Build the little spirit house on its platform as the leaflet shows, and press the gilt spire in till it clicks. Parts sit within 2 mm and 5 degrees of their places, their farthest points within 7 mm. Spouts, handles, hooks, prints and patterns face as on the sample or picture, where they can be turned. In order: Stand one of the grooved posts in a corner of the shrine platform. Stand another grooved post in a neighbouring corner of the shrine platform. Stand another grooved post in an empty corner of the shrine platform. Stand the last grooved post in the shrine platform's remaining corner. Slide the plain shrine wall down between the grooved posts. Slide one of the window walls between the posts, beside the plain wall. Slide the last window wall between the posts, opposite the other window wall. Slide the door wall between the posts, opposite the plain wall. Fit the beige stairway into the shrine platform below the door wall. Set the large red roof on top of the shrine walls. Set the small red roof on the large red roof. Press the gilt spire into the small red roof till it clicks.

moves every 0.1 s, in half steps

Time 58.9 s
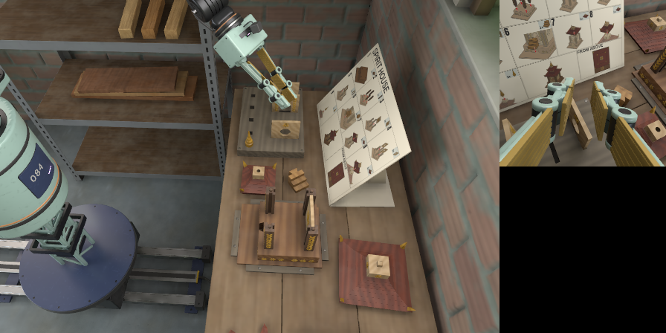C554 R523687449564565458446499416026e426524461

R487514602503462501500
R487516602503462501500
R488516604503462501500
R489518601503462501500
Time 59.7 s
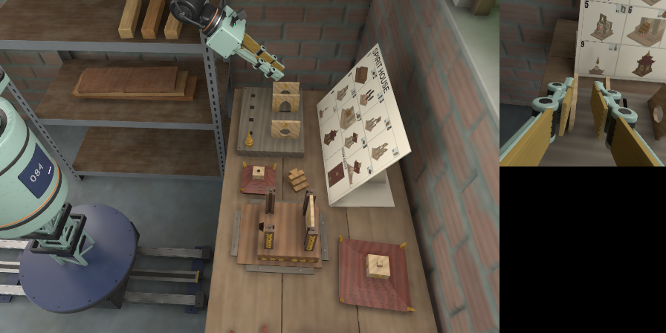C554 R519695488575565492491499400026e422528474

R511520517
R509512504502496499500
hold
hold
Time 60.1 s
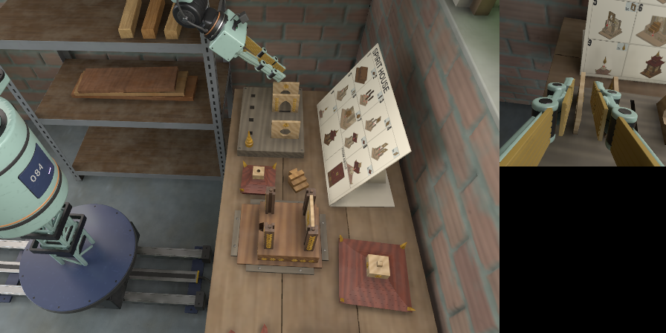C554 R520698489576565494493499400026e424530475

hold
R509510500
R515524499
R522534499
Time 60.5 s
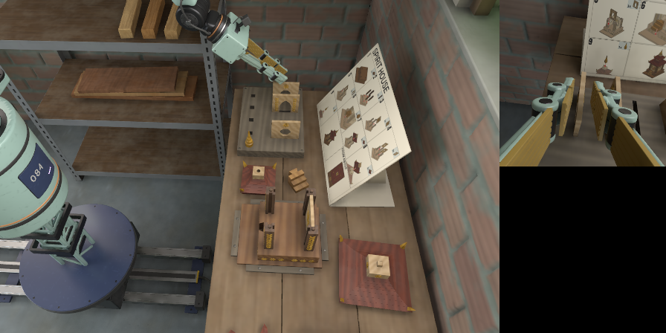C554 R522701489576565495493500400026e426532475

R523536497
R521534498
R520530499
R515522499
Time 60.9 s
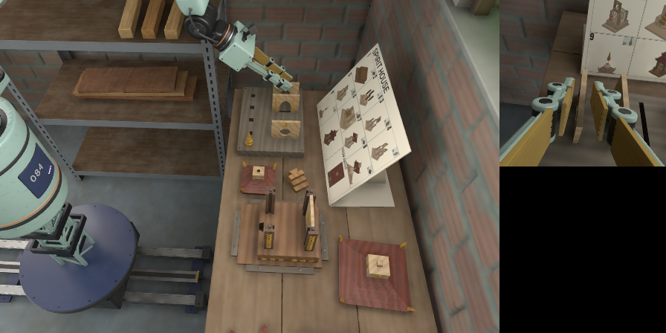C554 R527708489576565494493499400026e432540475

R511518499
hold
hold
hold
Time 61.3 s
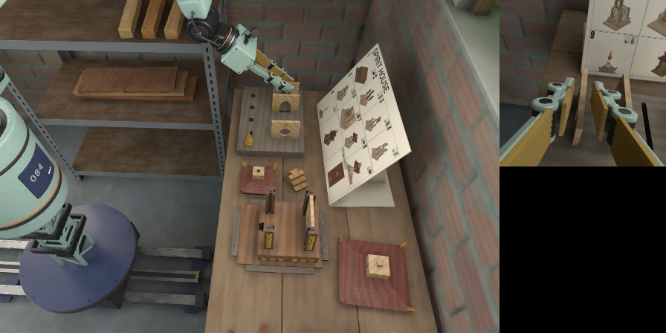C554 R528710489576565495493500400026e433542475

R500500500500500500474
hold
hold
hold
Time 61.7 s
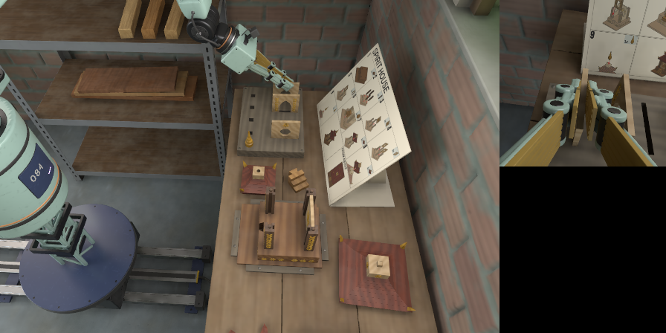C554 R528710489576565495493500400007e433542475

hold
hold
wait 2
R500486500
R500470500
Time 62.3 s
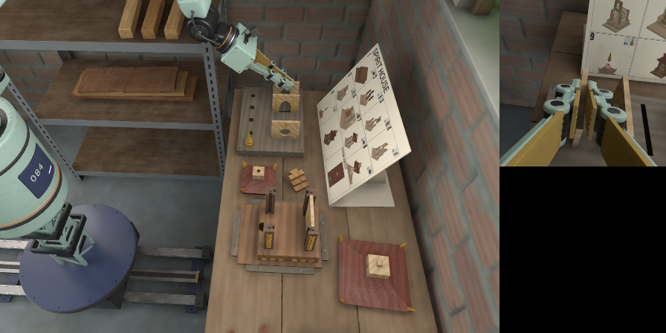C554 R528708489576565495493500400007e433541475

R500460500501500502500
R500458500
R500446500
R500432500
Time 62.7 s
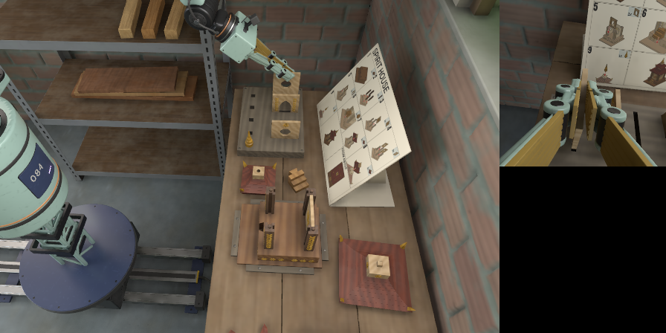C554 R528697489576565495493500400007e428533472

R500414500
R499404494
R497408465
R498426433
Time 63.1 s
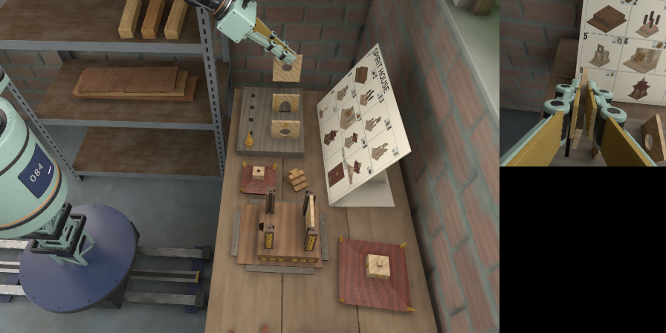C554 R527680486575565495493500400007e418518465

R498446408
R496460400
R496470395
R495476394
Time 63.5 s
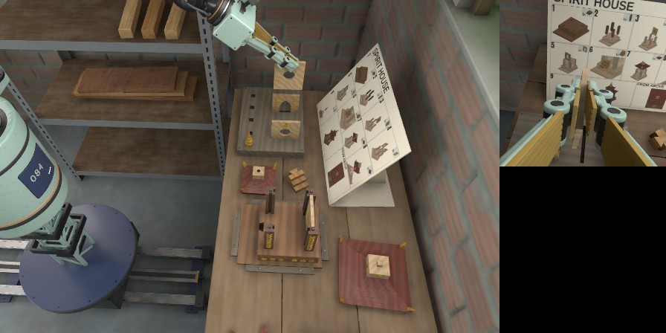C554 R527669462576565496494501400007e415508448

R495480394
R497482393
R497484393
R494484392
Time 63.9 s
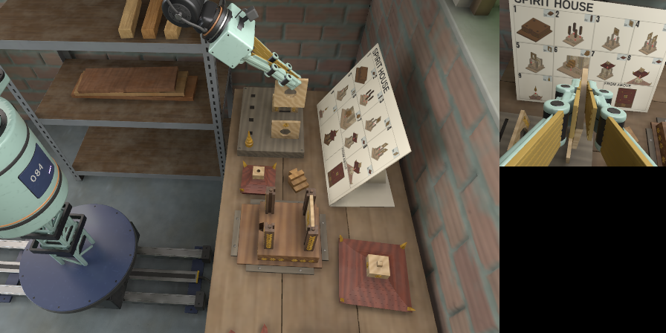C554 R526665439576565496494501400007e414503433

R494484392
R496488391
R496488391
R494486392499500498500
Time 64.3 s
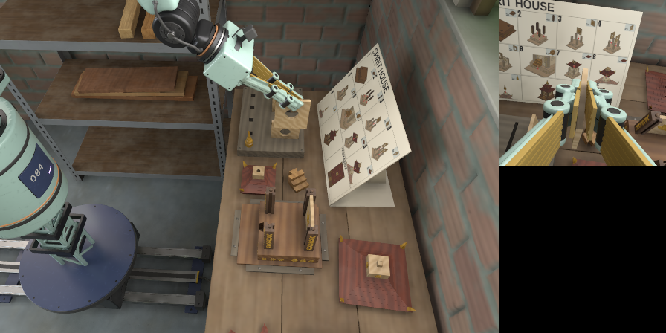C554 R525662415576565496494501400007e413500416

R494488392
R496492391
R495492394498502501500
R495494394
